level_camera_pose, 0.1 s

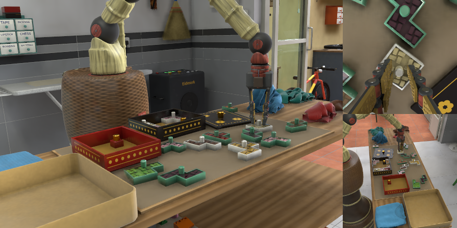R 314 344 1261, -1 100 0, -94 -1 35, 26. Base. Camera 398, -1 24 97, 100 4 0
R579586565499600500406499535026 B500500500

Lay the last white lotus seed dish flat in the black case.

R579586565500600500406500534000
